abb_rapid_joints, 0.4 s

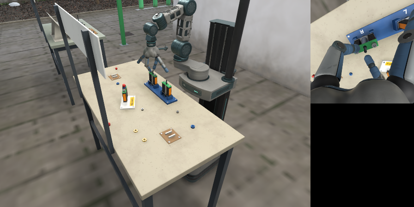R joints 83 -78 -14 130 0 64 -21, 325 -188 144, 0 0 -100, 96 27 0, 23, tips 0 -21 158, 124 0 138, 0 21 157, -124 0 138. Torso joints 575. Base. Camera 1042 828 732, -48 -66 -58, -80 60 -2
MoveAbsJ [82.9,-77.6,-13.7,129.9,0.0,63.8,-20.8], vmax, fine, tool0;
g_MoveTo 23.1;
Set_thumb [0.0,-21.1,157.6];
Set_index [123.8,0.0,138.4];
Set_middle [0.0,21.0,157.4];
Set_ring [-123.7,0.0,137.9];
Set_torso [575.2];
Set_base [0.0,0.0,0.0];

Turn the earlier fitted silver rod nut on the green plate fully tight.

MoveAbsJ [85.1,-76.5,-11.2,130.3,0.2,61.0,-55.6], vmax, fine, tool0;
g_MoveTo 23.6;
Set_thumb [0.0,-21.6,157.3];
Set_index [123.9,0.0,137.9];
Set_middle [0.0,21.5,157.5];
Set_ring [-123.6,0.0,138.2];
